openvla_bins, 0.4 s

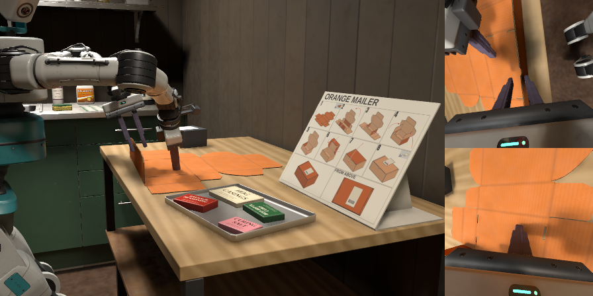R -151 58 1447, 4 78 62, 25 60 -76, 0. L -282 -7 1487, 30 93 19, -90 35 -25, 32. Base. Camera 1169, 0 -98 -19

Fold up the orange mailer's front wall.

128 128 128 128 128 128 0 110 137 124 109 129 140 47 128 128 128
